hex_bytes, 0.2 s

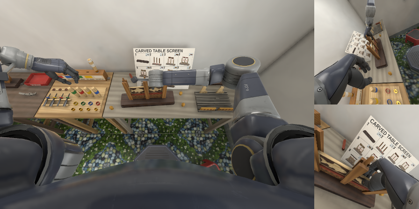R -26 549 422, -2 100 2, -2 -2 100, 5, tips 15 36 125, 24 55 125, 6 56 126, -10 43 56, -22 42 51. L -422 407 345, 8 100 3, -92 9 -38, 19, tips 15 -30 125, 24 -64 125, 7 -64 126, -10 -40 66, -21 -39 59. Base. Head 0 62. Camera 714, 0 88 47, 100 0 0

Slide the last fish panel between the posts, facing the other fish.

800800800800800800E8F7F77C380A8038308087FF82D809800800800800800800800800800800800800CCD800800800800800800800800800800800800800800800800800800800800
